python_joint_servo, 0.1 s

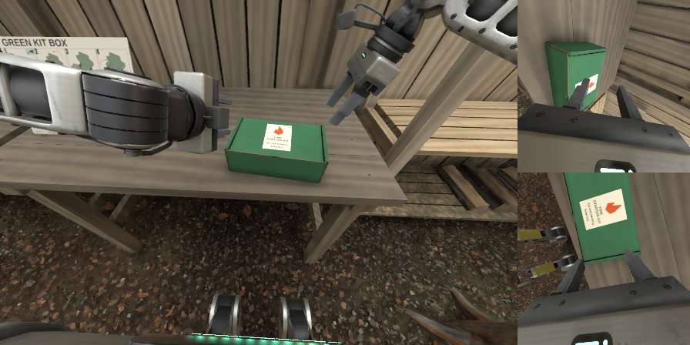R joints 96 44 -79 87 -73 88 -36, 498 -154 1007, 5 37 -93, 99 -13 1, 73. L joints 112 45 -103 140 -139 75 6, 440 89 1016, 83 -21 -51, 51 -8 86, 50. Torso joints 337. Base. Head 3 48. Camera 118 4 1208, 66 3 -75, 4 -100 0
right.servo_j([1.681, 0.761, -1.373, 1.526, -1.270, 1.533, -0.633])
right.gripper.move(0.073)
left.servo_j([1.949, 0.781, -1.802, 2.448, -2.427, 1.305, 0.097])
left.gripper.move(0.050)
torso.move(0.337)
base.move(0.000, 0.000, 0.000)
head.move(0.044, 0.845)

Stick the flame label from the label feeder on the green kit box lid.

right.servo_j([1.684, 0.825, -1.345, 1.503, -1.235, 1.572, -0.700])
left.servo_j([1.948, 0.785, -1.804, 2.448, -2.428, 1.303, 0.096])
